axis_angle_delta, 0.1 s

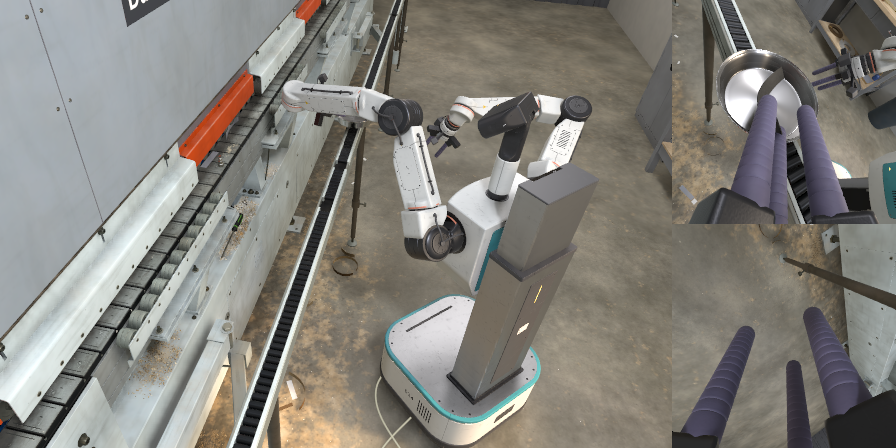R 556 -230 795, 45 4 -89, 37 90 23, 56. L 684 125 1000, 8 -89 -44, -71 -36 60, 25. Camera -663 1108 1837, 62 -45 -64, -56 -83 4

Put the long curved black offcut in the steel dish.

right position: 0.0 0.0 0.0
left position: 0.0 0.0 -0.2; gripper: 3.8
